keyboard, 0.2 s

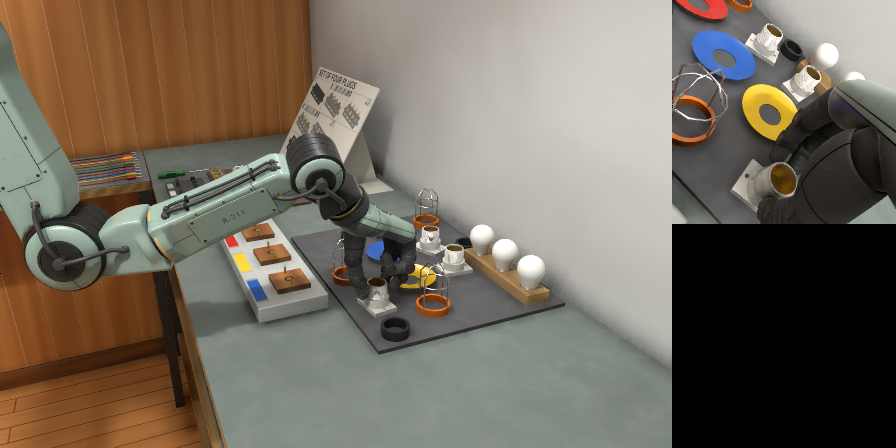R 54 460 822, 0 100 0, 81 0 59, 34, tips 20 30 149, 31 82 150, 8 82 150, -13 48 80. Base. Camera 512, -1 39 92, 100 3 0

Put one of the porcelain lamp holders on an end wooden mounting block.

> f3 w1 x10 thumb -1 -1 0 index 0 -2 0 middle 0 -2 0
